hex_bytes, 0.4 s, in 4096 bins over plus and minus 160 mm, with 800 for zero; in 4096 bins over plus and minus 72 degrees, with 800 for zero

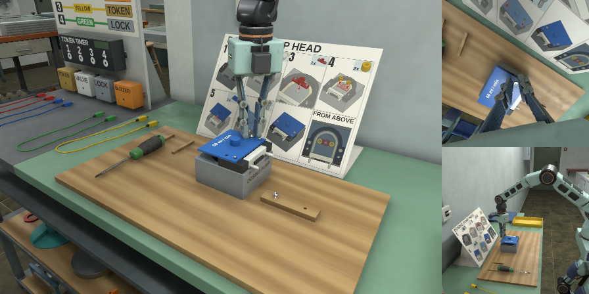R 66 274 629, 0 100 0, 98 0 20, 15. Base. Camera 1191, 0 45 89, 100 0 0

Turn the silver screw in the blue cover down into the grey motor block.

7E47AF7FA80480724EE3C800800800
